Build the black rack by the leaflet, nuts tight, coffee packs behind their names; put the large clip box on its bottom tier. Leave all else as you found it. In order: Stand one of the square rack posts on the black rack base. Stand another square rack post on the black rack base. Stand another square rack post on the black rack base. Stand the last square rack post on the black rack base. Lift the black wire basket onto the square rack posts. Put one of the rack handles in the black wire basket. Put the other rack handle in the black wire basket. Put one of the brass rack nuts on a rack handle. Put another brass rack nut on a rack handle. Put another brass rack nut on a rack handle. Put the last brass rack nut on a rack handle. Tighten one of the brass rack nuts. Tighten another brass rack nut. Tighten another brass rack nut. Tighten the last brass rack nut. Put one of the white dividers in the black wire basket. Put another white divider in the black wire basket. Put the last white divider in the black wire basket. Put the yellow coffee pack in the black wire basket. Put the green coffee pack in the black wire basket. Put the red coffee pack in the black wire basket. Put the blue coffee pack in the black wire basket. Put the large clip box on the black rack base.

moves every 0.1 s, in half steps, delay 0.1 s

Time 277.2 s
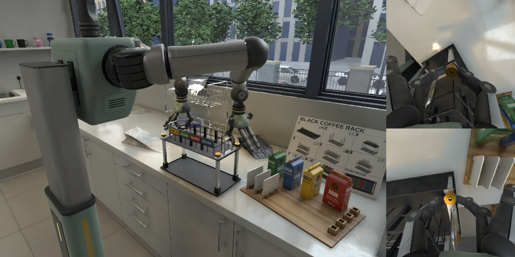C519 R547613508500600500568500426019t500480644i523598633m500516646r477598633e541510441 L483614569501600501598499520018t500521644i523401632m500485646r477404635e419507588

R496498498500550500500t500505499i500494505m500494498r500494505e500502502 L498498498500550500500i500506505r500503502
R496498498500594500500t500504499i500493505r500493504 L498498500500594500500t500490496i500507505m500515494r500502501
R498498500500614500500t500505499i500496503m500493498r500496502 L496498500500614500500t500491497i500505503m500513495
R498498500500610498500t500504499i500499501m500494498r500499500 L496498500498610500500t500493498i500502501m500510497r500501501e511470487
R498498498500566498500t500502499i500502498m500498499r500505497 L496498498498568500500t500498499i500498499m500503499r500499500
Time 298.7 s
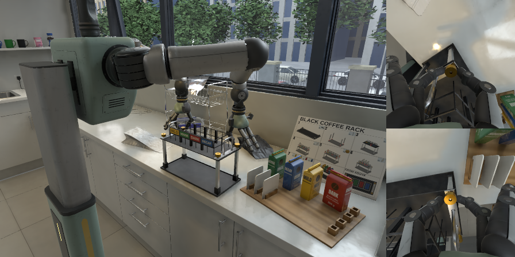C519 R547613508500600500566500425022t500478644i523597634m500518646r477598633e542511441 L484614569501600500599499517021t500521645i523402633m500482646r477401633e419508588

R496498498500504500500t500510497i500496503m500484494r500494505 L498498498502504500500i500506505r500506504
R496498498500540500500t500511497i500495503m500483494r500494505e500502502 L496498498500542500500i500507505r500506504
R496498500500588500500t500511496i500497502r500494504 L496498498500588500500t500491497i500507505m500515495r500507504e507474491
R496498500500612498500m500483493 L496498500500612500500t500492497m500513495r500507504
R498498498500612498500t500509497m500486495 L498498500498612500500t500493498i500504503m500510497
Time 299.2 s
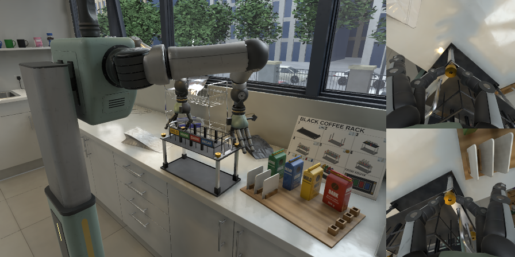C519 R547613509499600500530500405018t500480644i523587641m500516646r477591638e542511441 L483614569501600501597500476018t500519645i523410639m500484646r477410639e420506587

R498498498500576500500t500504499i500502499m500494498r500501499 L498498500498576500500t500497499i500501500m500504498r500499500
R498498498500528500500t500499500m500501500r500504498 L496498500500528500500t500500499i500498498m500500499r500495497
R498498500500466500500 L496498500500466498500t500501500i500496497m500500499
R498498500500414500500t500499500 L496498498500412498500i500499499m500499500e497520506
R496498500500388500500t500499500m500501500 L496498498502388500500t500501500
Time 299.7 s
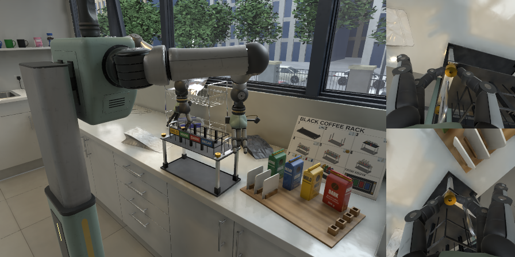C519 R547613508500600500507500400022t500478644i523589640m500518646r477593637e542514440 L483614569501600500589499454021t500521645i523413641m500482646r477409638e421503586

R496498498500386500500i500508494m500499500r500509492e497478512 L496500500502386500500t500499500i500484488r500488491
R498498498500424500500t500505499i500513490m500492498r500507494 L498500502500424500500t500494498i500483488m500507498r500491493
R498496500500468500500t500510497i500508494m500484494r500502499 L498500500500468500500t500489497i500488491m500514495r500499499
Rt500513496i500500499m500481492r500494505 L498498498t500487495i500500499m500518493r500506505
R498498500500504500500t500511496i500494505m500483493r500494505 L496498498500504500500t500489496i500506505
